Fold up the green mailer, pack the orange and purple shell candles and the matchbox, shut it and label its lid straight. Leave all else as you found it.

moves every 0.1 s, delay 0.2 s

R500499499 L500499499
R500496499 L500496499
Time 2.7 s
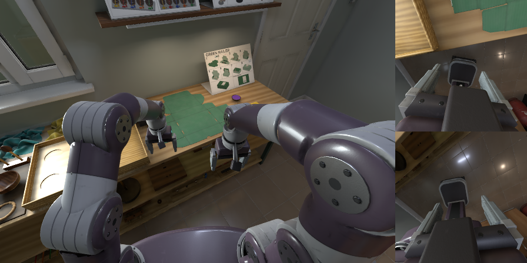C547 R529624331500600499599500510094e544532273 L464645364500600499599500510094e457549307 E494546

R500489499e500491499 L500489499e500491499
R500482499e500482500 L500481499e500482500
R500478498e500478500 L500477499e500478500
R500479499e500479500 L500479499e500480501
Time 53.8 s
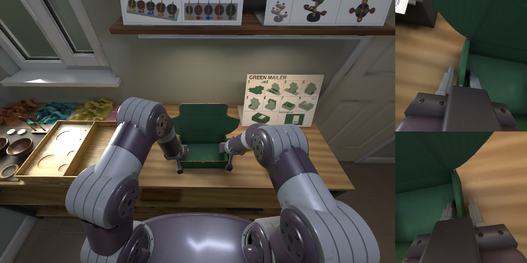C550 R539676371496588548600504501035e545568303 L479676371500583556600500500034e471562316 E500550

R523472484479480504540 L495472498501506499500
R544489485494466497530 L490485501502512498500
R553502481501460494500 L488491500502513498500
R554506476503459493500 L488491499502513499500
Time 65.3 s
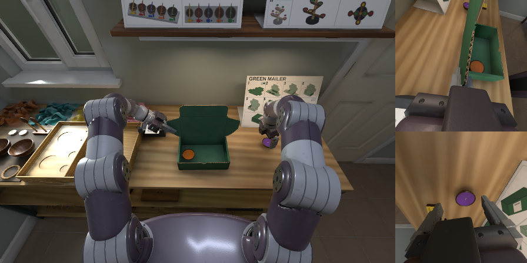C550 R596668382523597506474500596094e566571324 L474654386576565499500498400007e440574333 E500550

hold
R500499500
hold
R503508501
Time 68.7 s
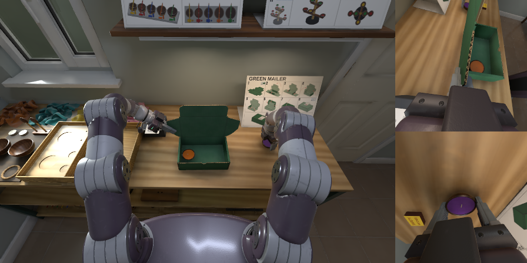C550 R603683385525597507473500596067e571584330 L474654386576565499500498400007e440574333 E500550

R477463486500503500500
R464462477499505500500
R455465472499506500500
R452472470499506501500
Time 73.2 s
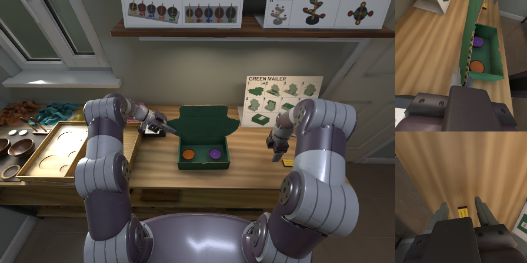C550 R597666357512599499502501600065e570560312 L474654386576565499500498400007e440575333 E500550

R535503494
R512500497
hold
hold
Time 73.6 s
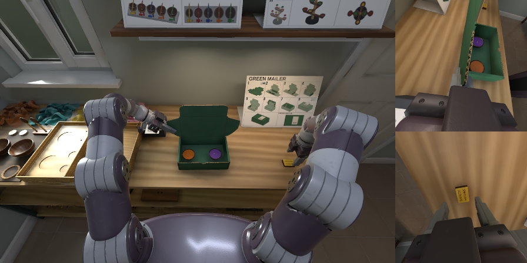C550 R618669354507600499503501600065e582566312 L473654386576565499500498400007e439575333 E500550

R500499500
hold
R501508500501501500500
R503524501501502499500
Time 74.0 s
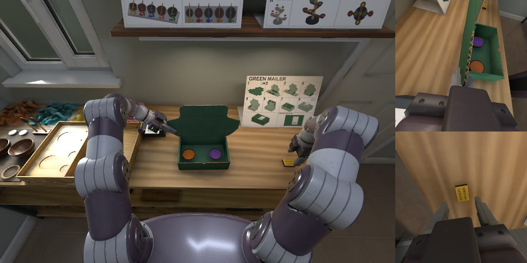C550 R619669354508600499503500600065e583566312 L474654386576565499500498400007e440575333 E500550

R503531501500502499500
R502526501
R501519500
R501513499501500500500
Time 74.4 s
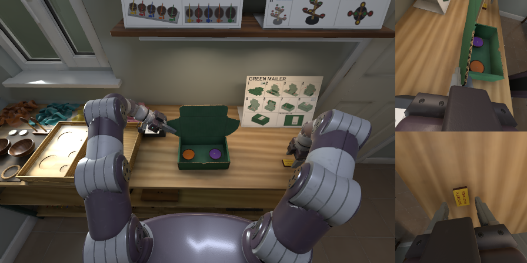C550 R620678354509600499505500600065e585571315 L474654386576565499500498400007e440575333 E500550

R501507498
R500502499
hold
R499498499500500500488
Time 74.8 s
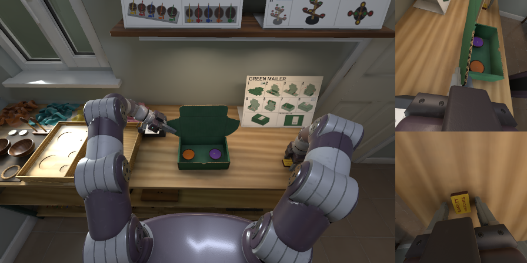C550 R620684354509600500505500600065e587576316 L474654386576565499500498400007e440574333 E500550

hold
R500499499
hold
hold
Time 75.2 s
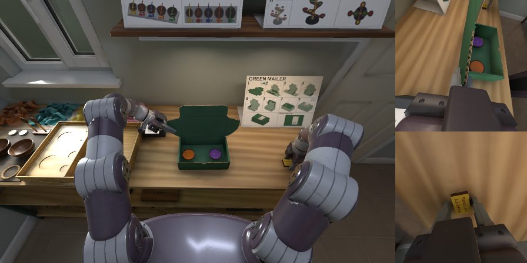C550 R620684354509600500505500600053e587576316 L474654386576565499500498400007e440575333 E500550

R499499499500500500477
hold
hold
hold
hold
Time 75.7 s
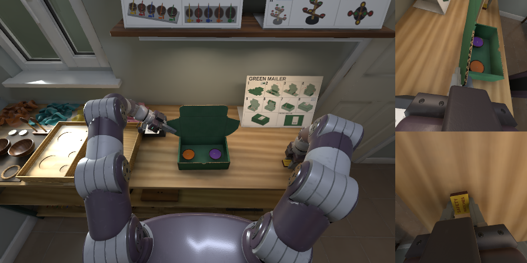C550 R620684354509600500505500600037e587576316 L474654386576565499500498400007e440575333 E500550

hold
R498485500
R494470500
R478465502
R462468505500499500500
R450476507
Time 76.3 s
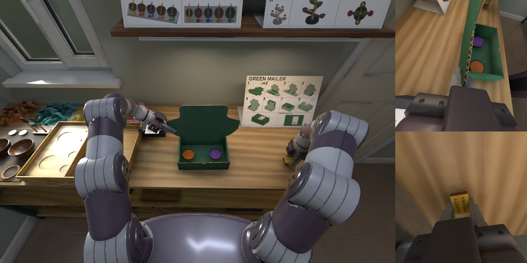C550 R619678355509600500505500600037e585572315 L474654386576565499500498400007e440575333 E500550

R444485507
R443489506500499501500
R443490505
R442489505
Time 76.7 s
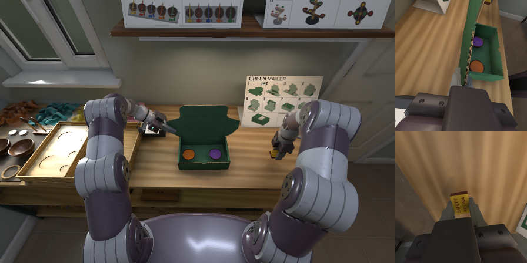C550 R597667358510599500504499600037e572562313 L474654386576565498500498400007e440575333 E500550

R442489506499499501500
R442490506
R442490506500499502500
R442490505
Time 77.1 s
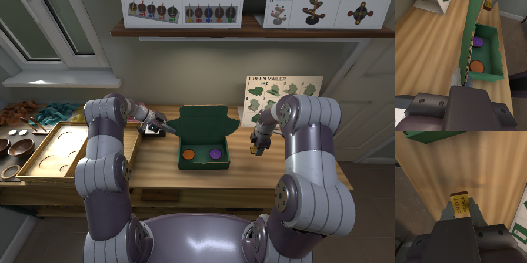C550 R575663361510599500503499600037e559557313 L474654386576565499500498400007e440575333 E500550

R442490505500499501500
R442494505500498501500
R442499503
R441501503
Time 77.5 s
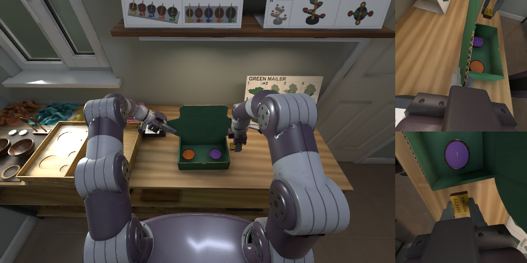C550 R547659364510599500501499600037e546555312 L474654386576565499500498400007e440575333 E500550

R441501503500499501500
R442504502
R446509502
R466524501
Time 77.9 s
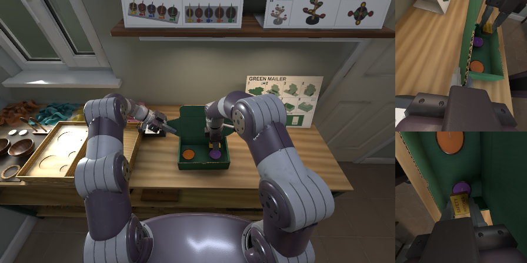C550 R522659366510599500500500600037e534558314 L474654386576565499500498400007e440575333 E500550

R488537500
R499542500
R501538499
R501529499
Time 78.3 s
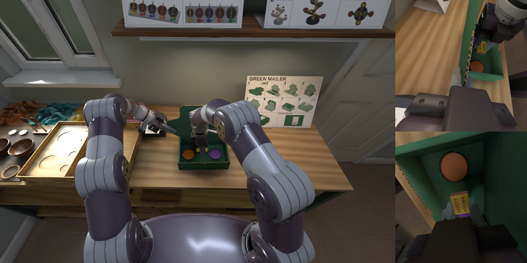C550 R510671367510600500500500600037e525567319 L474654386576565499500498400007e441574333 E500550

R501519499
R501511499
R501507499
R501503499
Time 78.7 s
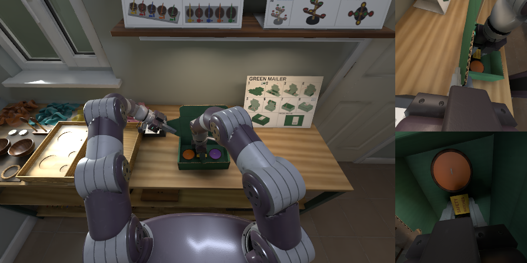C550 R510682367510600500500500600037e523575323 L474654386576565499500498400007e440574333 E500550

R501501499500499500513
hold
R501501499500500500500
hold
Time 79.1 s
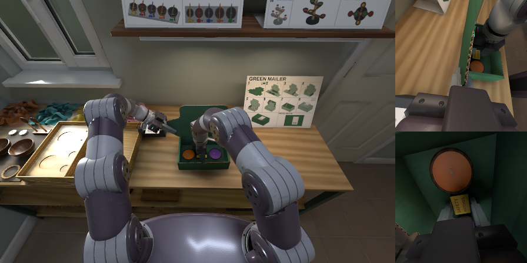C550 R510684367509600500499500600050e523576323 L474654386576565499500498400007e440574333 E500550

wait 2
R501478499
R501457499
R500448499
R503450498502501501497
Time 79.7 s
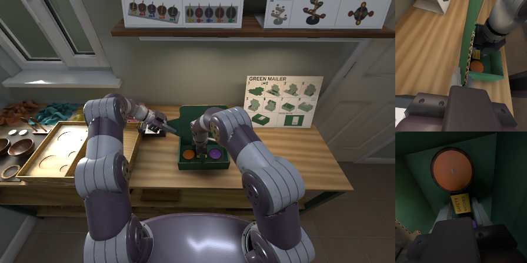C550 R510681367509600500499500600050e524573322 L474654386576565498500498400007e440574333 E500550

R518459496512504508500
R534467494523507515500
R542470492530508515500e540467445 L502498499500500500500e500500501
R544470493532510512500 Le499502502
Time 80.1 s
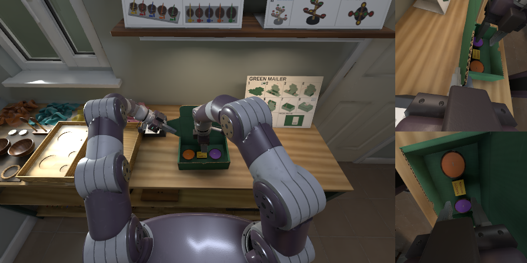C550 R513661367504600509502491600047e530558312 L474654386576565498499498400007e441574333 E500550

R544469493533512510500e525479455 L500499499e500503501
R544468495532512509500e519480470 Le500503500
R535465503525510515500
R521463510518506523500
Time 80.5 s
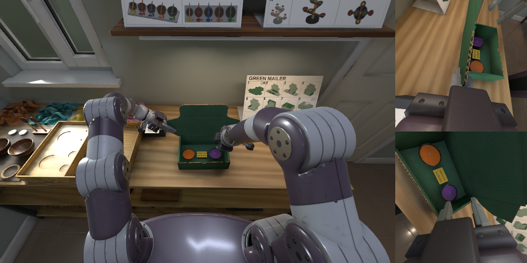C550 R531648364490583555522448583047e544545289 L474654386576565498499498400007e440574333 E500550

R512462513513502530500
R509461514509498535500
R508460513503492536500
R507461512497485534500
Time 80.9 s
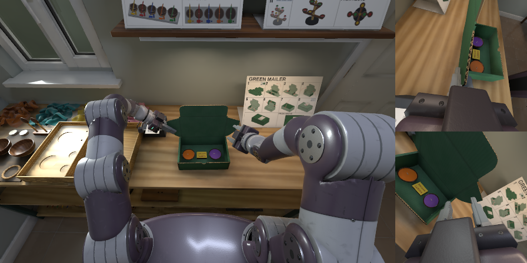C550 R541632367474556578549438561047e552541285 L474655386576565498499498400007e440575333 E500550

R501471515491477527500
R494483520487469519500
R490491522484465508500
R491495521482464496500
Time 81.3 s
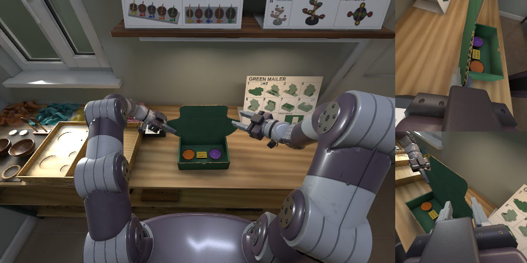C550 R543616373436537567559469574047e563541294 L474654386576565498500498400007e440575333 E500550

R494498519483468484500
R496501518485474477500
R487508511491485482500
R477518504497495493497
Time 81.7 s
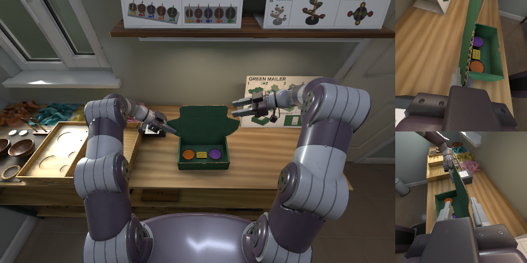C550 R540614381414547521519491598047e568553315 L474655386576565498500498400007e440575333 E500550

R474520500 L500499498
R477519499501501500485
R484512500
R493505500501501500470
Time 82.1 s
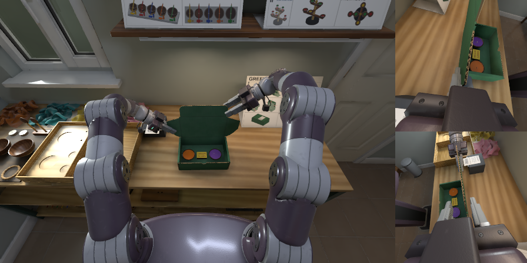C550 R532620385423564498498501600044e562559323 L474655386576565498500498400007e440575333 E500550

hold
hold
hold
hold
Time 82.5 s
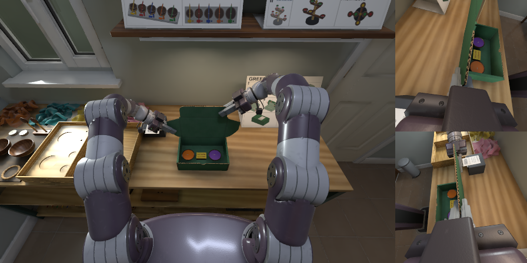C550 R528623385423564499499500600007e560559323 L474655386576565498499498400007e440575333 E500550

R500500498500499500500
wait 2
R500500496513499500500
R500500493528499501500
R499501491538499501500
R500503491543499501500
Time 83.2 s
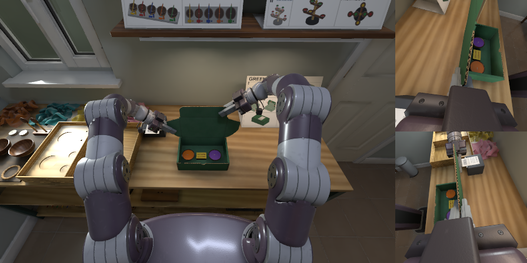C550 R528623385423564505500492600007e560556321 L474655386576565498499498400007e440575333 E500550

R500504491545499501500e503493482
R500506491546499501500e506504494
R500507493545499501500e509516508
R500508495546499501500e510529518 Le499503501
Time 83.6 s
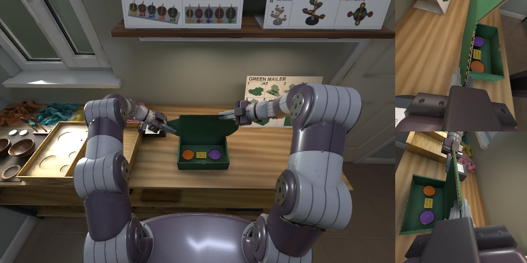C550 R528625382423549541499435576007e560549309 L474655386576565499499500400007e440575333 E500550

R500508497546499501500
R500508498546499501500
R500508500546499501500
R500508500543499502500
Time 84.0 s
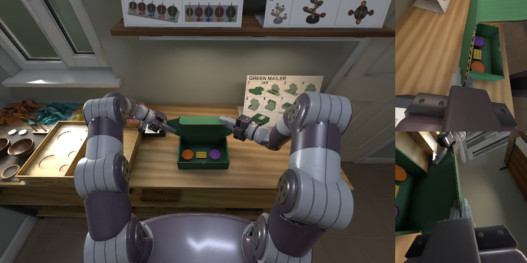C550 R528627380423511563499401517007e564558315 L474654386575566499499499400007e440574333 E500550

R500505499527500501500
R500501498510500501500
hold
hold
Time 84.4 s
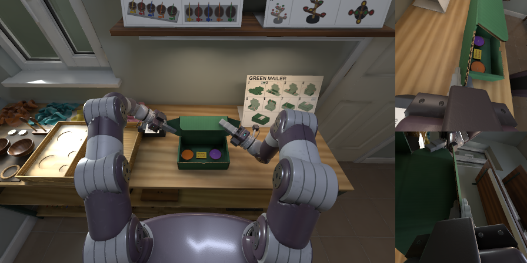C550 R528631380423477559500407464007e567580326 L474654386575566499499499400007e440574332 E500550

hold
R502498495494500500529
R506496489485502500537
R513493483473501500500
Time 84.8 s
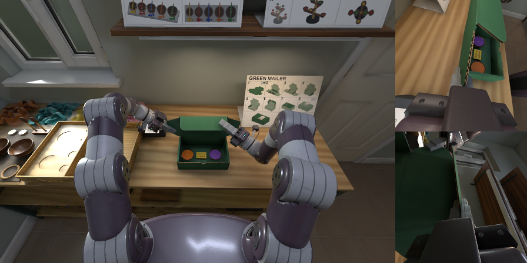C550 R528631380423474559500408460007e567580326 L474654386575566499499499400007e440574333 E500550

R520489480464500500506
R527483477462499500500
R532481477463498502500
R537491487462496509500
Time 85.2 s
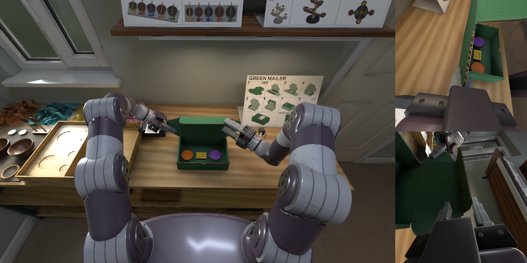C550 R532629374424493565500400490051e570564315 L474654386576565498499498400007e440574333 E500550

R540503500460495516500
R542510507458496515500
R539512509458495510500
R523518515458492502500
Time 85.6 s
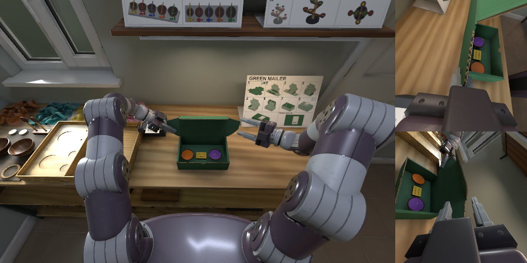C550 R549625368420523555512416553050e576553306 L474654386576565498500498400007e440574333 E500550

R506526524458489494500
R498530530459492486500
R495531530464497481496
R482530518479500486500
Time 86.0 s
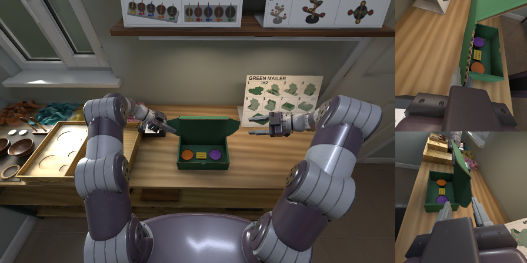C550 R559633375414545523507466594050e582563317 L474654386576565498500498400007e440574333 E500550

R468530506
R467526500499501499500
R474520499500501500484
R485512499
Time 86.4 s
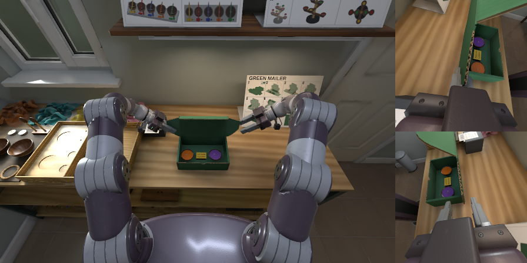C550 R552647383423564501501500600046e575573328 L474654386576565498499498400007e440574332 E500550

R494505500501500500470
hold
R499500499
hold
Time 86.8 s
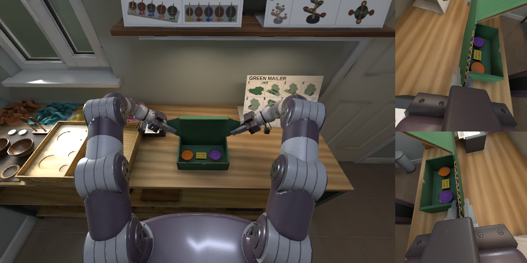C550 R545653383423564501501500600008e572574330 L474654386576565498499498400007e440574333 E500550

hold
hold
R498500497501511500500 L500498496499488499500
R498499494501524500500 L501498492500476499500
R496499490502533500500 L503498488500467498500
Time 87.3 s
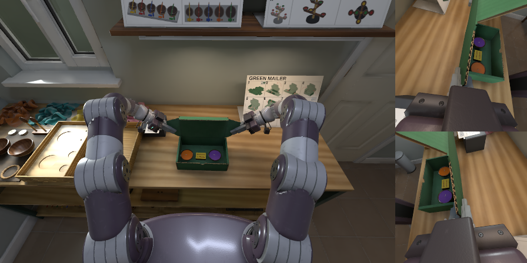C550 R545653383423564503504500600007e572574330 L474654386576565501502499400007e440574332 E500550

R494499490503538501500 L505498488501462498500
R493500490502540501500 L507498487501460498500
R492501490502540501500 L509500488500460498500
R491501491503538502500 L510501490501463497500
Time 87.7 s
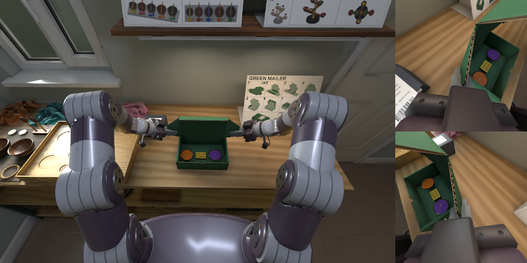C550 R544653381432563538547498588007e570561320 L474653383568564535545501411007e442561321 E500550

R491501492503535502500 L510501490502465497500
R490502493504534502500 L510501492504466496500
R490503493506534503500 L511502493505467495500
R491504493508530504500 L510502493507470494500
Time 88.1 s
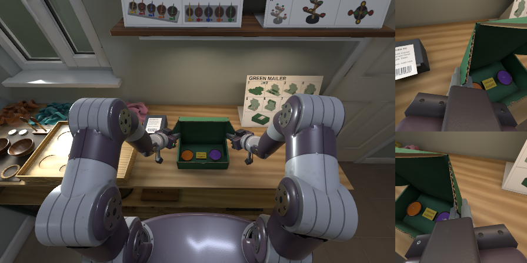C550 R541653378464559572589497546007e557555311 L477653379537561570588502452007e455555309 E500550

R492504493509523504500 L509503493510476495500
R495505493513515503500 L506503494513485496500
R498506493516506501500 L503504493517494497500
R499507493518501500500 L502505494519499498500
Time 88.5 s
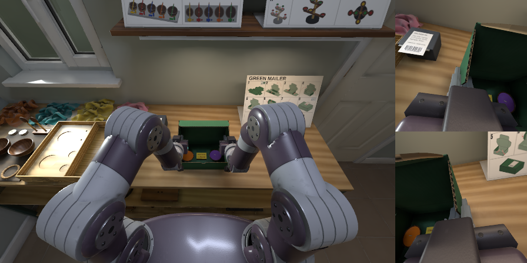C550 R538655375498549587600500502007e541559309 L480655376503552585600500496007e471560306 E500550

R500508493519500500500 L501506494520501498500
R500507494517498499500 L501505494518502499500
R501507494515497498500 L501505494516504500500
R501505495511498498500 L500503495512504500500
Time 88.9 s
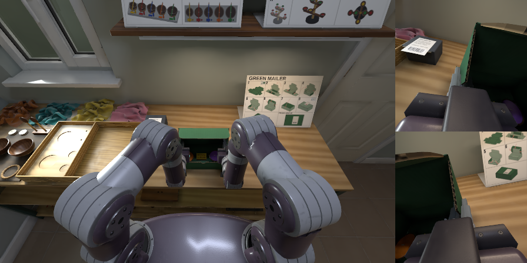C550 R537658373502523597600501497007e535574315 L481658374500526597600498501007e477573310 E500550

R500502497505499499500
Re503504493 Le498502497
hold
Re500502495
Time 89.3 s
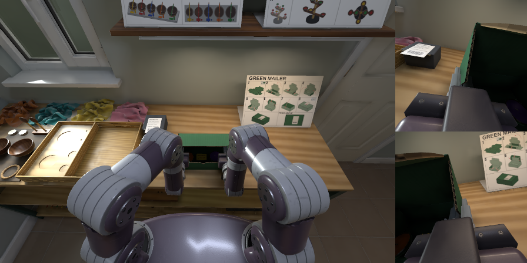C550 R538660371500510599600499500007e536585318 L481660372502513599600500498007e479584313 E500550

hold
hold
hold
hold
L501498499501501499515
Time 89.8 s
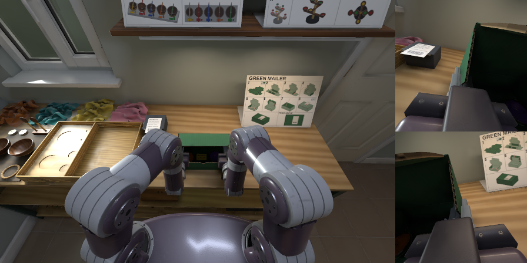C550 R538660371500510599600499500007e536585317 L481660372502513599600500498007e478584312 E500550

hold
hold
hold
L500499495499501499500
L499497482496503499500
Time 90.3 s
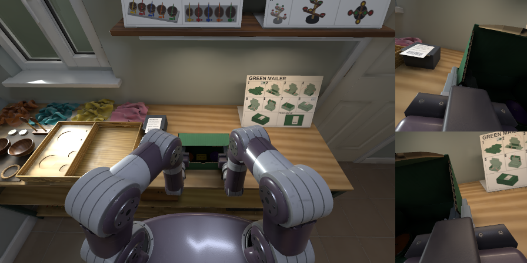C550 R537660371500510599600499500007e536585317 L481659373503512599600500497022e478584312 E500550

L499494469494506500500
L499493464490511502500
L494494467488515503536
L479498483492515507500
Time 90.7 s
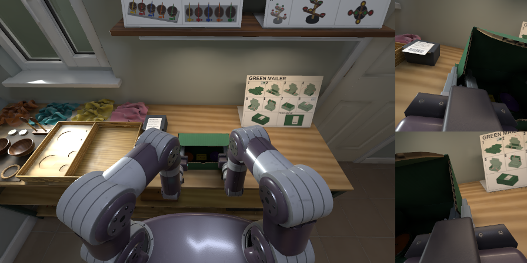C550 R537660371500510599600499500007e536585317 L481658365508517598600499492022e477580309 E500550

L464501498497515510500
L457500504500516512500
L459493503501516513500
L475472501501518514500
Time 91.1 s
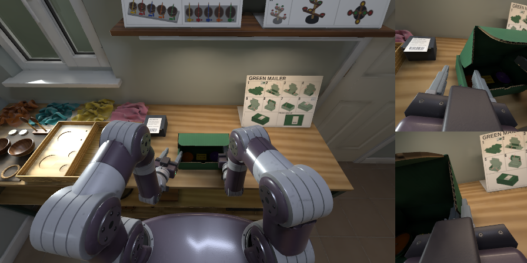C550 R537660372500510599600499500007e536585318 L475657357524531592596504473058e457571309 E500550

L491452500501519515500
L499443500501519516500
L504444499501519516500
L518451498500519516500
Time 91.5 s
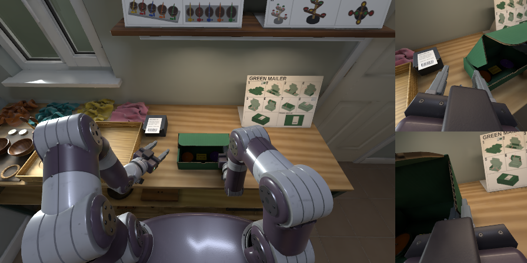C550 R538660371500510599600499500007e537585317 L462649358541536584583522450058e441557299 E500550

L534459498500519516500
L546468497501520515500
L553477497501520514500
L558488497501520515500
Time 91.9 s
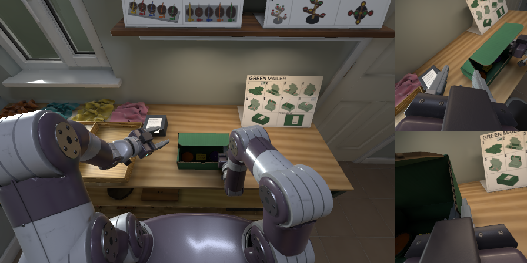C550 R538660372500510599600499500007e536585317 L467627358553547571558541429058e449540281 E500550

L560495496501520515500
L561499495500520514500
L555499496500518512500
L533499497501510507500
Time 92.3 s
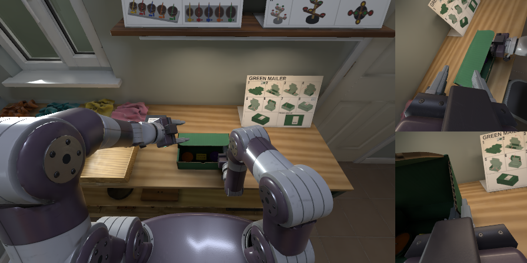C550 R537660372500510599600499500007e536585317 L492620357559562552520552417058e455536277 E500550

L512498498
L502498498500501499500
hold
L501499499
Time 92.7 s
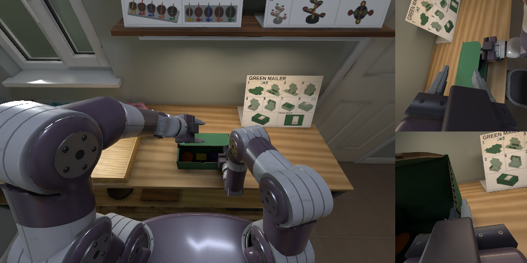C550 R537660371500510599600499500007e536585317 L507620356558569543499554416058e459535280 E500550

hold
hold
L501499499
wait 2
L500501500
